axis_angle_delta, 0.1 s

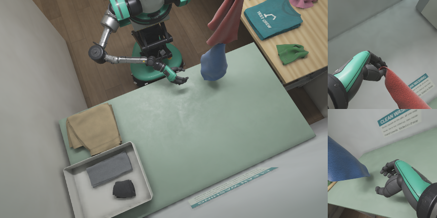R 588 21 105, 14 88 -45, 99 -12 7, 45, tips 15 17 124, 21 77 125, 4 77 125, -13 77 121, -27 80 110. L 598 187 691, 81 -30 -50, -47 17 -87, 0, tips 17 -45 123, 25 -58 127, 4 -53 125, -13 -48 121, -28 -50 110. Base. Camera 1059 -291 1206, -27 9 -96, 38 92 -2

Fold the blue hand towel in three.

right position: -0.2 1.2 -0.5; rotation: 0.27 0.02 -0.96 8.3; gripper: 4.5; thumb: 0.0 0.1 0.0; index: 0.0 0.0 0.0; ring: 0.0 0.0 0.0; little: 0.0 0.0 0.0
left position: 0.0 0.0 0.0; rotation: -0.68 -0.73 -0.13 0.1; thumb: 0.2 -2.9 -1.7; index: -0.6 2.3 -1.0; middle: 0.1 0.9 -0.4; ring: 0.0 0.0 0.0; little: 0.0 0.0 0.0
base: 0.0 0.0 0.0
